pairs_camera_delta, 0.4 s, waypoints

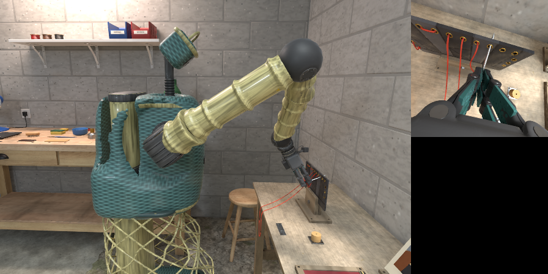R 450 199 1174, 51 84 15, -8 22 -97, 3. Base. Camera 1326, 0 -98 -22

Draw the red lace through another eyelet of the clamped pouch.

position x=+10 y=-23 z=-8 rotation rx=+0.9 ry=-5.1 rz=+16.5 grip=-3 | base forward=+0 left=+0 turn_left=+0.0
